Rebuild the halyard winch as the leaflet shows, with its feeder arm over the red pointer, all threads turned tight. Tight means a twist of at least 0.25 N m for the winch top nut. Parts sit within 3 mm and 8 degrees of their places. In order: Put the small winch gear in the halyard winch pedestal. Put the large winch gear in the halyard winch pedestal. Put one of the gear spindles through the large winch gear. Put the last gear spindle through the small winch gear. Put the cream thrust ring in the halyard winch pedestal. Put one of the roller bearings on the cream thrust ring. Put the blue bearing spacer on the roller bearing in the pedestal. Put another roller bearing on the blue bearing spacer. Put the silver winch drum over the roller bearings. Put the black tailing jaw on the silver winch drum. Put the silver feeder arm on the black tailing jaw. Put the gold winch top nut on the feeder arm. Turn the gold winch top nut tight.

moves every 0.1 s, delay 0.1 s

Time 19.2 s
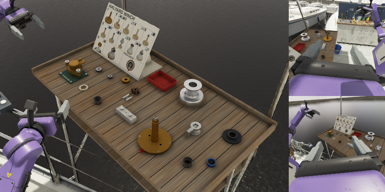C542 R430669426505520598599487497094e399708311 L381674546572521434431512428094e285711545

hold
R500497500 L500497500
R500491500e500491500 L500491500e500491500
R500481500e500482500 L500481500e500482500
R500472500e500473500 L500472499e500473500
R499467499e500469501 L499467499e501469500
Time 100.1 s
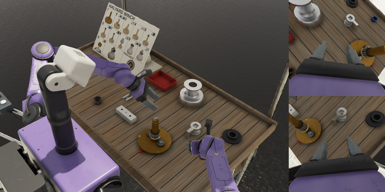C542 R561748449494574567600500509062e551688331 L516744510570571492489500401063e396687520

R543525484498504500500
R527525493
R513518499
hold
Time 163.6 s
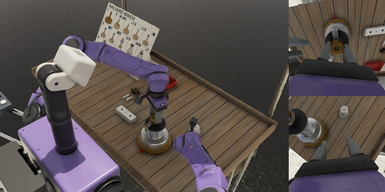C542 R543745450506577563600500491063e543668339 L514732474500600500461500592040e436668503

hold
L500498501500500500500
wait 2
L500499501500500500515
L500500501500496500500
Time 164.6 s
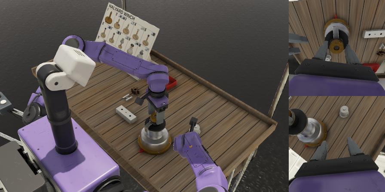C542 R543745450506578563600500491063e543668339 L514732474500600500437500578055e436667502

L500500500500433500500
L500500500500433500500
L500500501500433500500
L500500500500433500500e499495495
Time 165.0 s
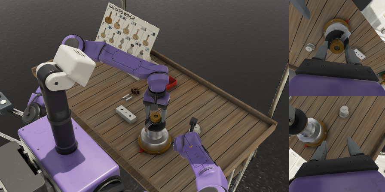C542 R543745450506578563600500491063e543668339 L514732474500600500400500502055e436666502

L500500500500432500500
L500499500500432500500
L500500500500433500500
L500500500500433500500
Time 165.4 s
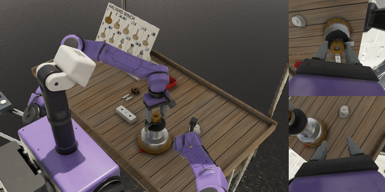C542 R543745450506578563600500491063e543668339 L514732474500600500428500430055e435665500

L500500500500433500500
L499500500500433500500e498493494
L499500500500433500500
L499500500501433500500
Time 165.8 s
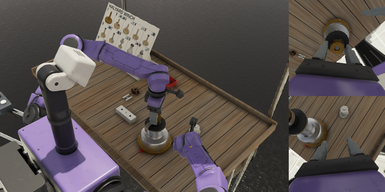C542 R543745450506578563600500491063e543668339 L514732474500600500498500400055e435663499

L500499500501433500500
L500500500500433500500
L500500500500433500500
L500500500500433500500
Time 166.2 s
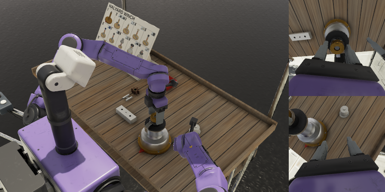C542 R543745450506578563600500491063e543668339 L514732474500600500562500421055e435661497

L500500500500433500500e499490490
L500499500500433500500
L500499500500433500500
L500500499500433500500
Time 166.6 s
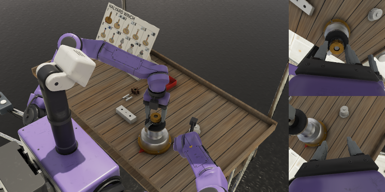C542 R543745450506578563600500491063e543668339 L514732474500600500599500487055e435658493

L500500500500433500500
L500500500500433500500
L499500500500432500500
L500500500500436500500e500490484
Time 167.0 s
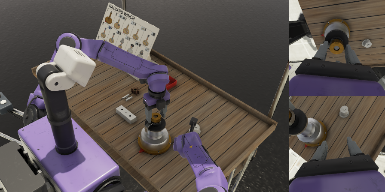C542 R543745450506578563600500491063e543668339 L514732474500600500579500561055e435655490

L499500500500454500500
hold
L500499500500492500500
L500500500500499500460
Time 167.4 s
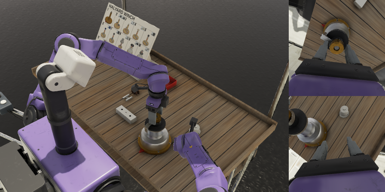C542 R543745450506578563600500491063e543668339 L514732474500600500540500592055e434653487

L500500501500500500460
L500500500500500500460
L500500501500500500490
L500500501500504500490
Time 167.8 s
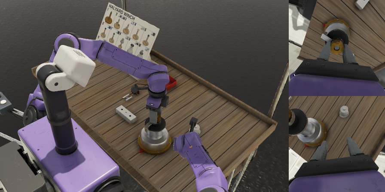C542 R543745450506577563600500491063e543668339 L514732474500600500540500592040e435653487

L500500501500522500490
L500500501500543500500
L500500501500559500500
L500500501500565500500
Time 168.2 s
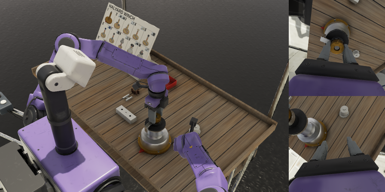C542 R543745450506578563600500491063e543668339 L514732474500600500571500570040e434655490

L500500501500567500500
L500500501500567500500
L500500501500567500500
L500500501500567500500e501506508
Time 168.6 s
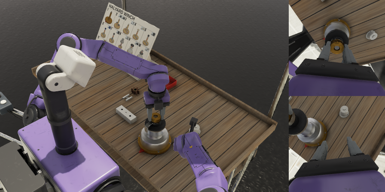C542 R543745450506577563600500491063e543668339 L514732474500600500600500490040e435659494

L500500501500567500500
L500500501500568500500
L500500501500568500500
L500500501500568500500
